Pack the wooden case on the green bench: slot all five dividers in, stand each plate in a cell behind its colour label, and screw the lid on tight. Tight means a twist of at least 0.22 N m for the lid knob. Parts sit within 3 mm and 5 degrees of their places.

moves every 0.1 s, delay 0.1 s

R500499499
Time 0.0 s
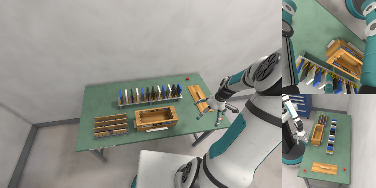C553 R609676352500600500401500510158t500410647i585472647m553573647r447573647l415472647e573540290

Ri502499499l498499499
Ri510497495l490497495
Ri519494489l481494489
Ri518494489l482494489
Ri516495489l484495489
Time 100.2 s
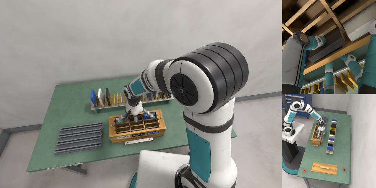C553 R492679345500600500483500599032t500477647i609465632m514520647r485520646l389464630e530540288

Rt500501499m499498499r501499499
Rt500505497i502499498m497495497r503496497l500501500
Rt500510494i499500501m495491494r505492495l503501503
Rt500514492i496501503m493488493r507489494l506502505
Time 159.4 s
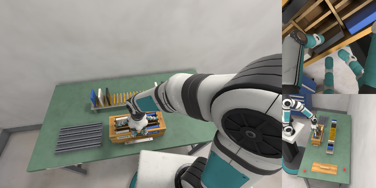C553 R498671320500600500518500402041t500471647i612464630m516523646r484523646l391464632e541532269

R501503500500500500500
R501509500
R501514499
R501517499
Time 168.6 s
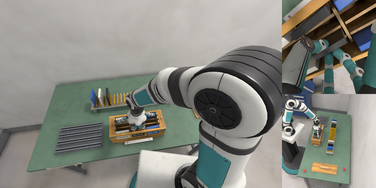C553 R496676328500600500522500403015t500485647i611464631m509512647r491512647l391465633e536535277

Rt500512493i498501502m494492494r506492494l501500500
Rt500516490i495502505m492489492r507490492l503501503
Rt500515491i493503506r506490493l505502504
R501498499501500500500i493503506r506489493l505502504
Ri494502505m494489493
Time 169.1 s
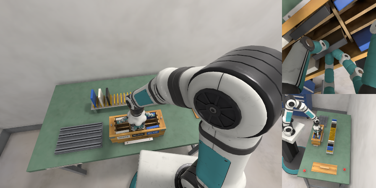C553 R496676328500600500522500403011t500486646i607465635m507511646r493511646l395466636e536535277

Ri495501504l505502504
R501499500
R501498500m494488493l502500501
R501492500
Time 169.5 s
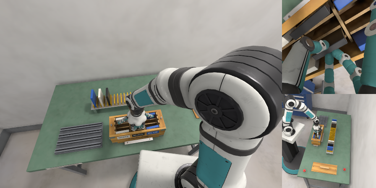C553 R496676328500600500522500403011t500486646i600467640m507511646r493511646l400468640e536535277

R501484499
R501472499
R501462499
R501458499m495488493r505489494
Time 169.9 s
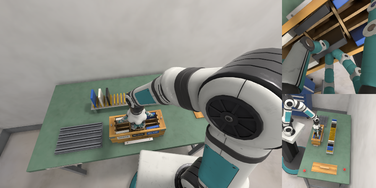C553 R496669328500600500522500403011t500486646i598468641m507511646r493511646l404468643e540533272

R501459498
R501462492500501500500
R502466486500503500500
R503477484500504500500
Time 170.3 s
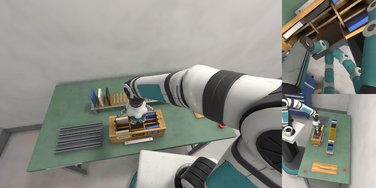C553 R496652327500600501522501402011t500486646i598468641m507511646r493511646l404469643e548530261

R503488485500503500500
R502495491500502500500r504488494
hold
hold
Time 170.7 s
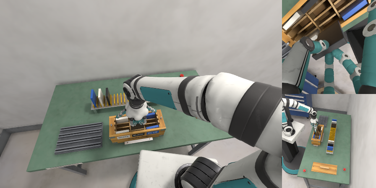C553 R497645321500600501517502401011t500486646i598468641m507511646r493511646l404469643e554530254

R501502500498500500500
R502505500497499500500
R502512500
R501520500
